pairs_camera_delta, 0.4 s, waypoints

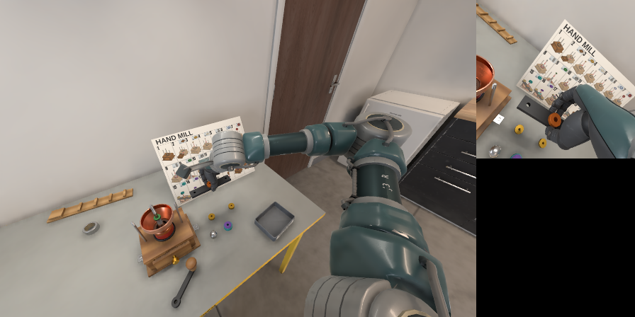R -92 88 536, 0 79 62, -55 -51 66, 21, tips 15 29 124, 24 65 125, 7 66 125, -10 43 55, -22 42 51. Base. Camera 587, 0 -79 -61

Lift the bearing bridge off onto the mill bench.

position x=+17 y=+72 z=+69 rotation rx=+0.2 ry=-0.1 rz=-0.2 grip=-15 thumb thumb_x=+1 thumb_y=+11 thumb_z=-3 index index_x=-1 index_y=-7 index_z=-2 middle middle_x=-1 middle_y=-4 middle_z=-1 ring ring_x=+0 ring_y=-1 ring_z=+0 little little_x=+1 little_y=+0 little_z=+1 | base forward=+0 left=+0 turn_left=+0.0
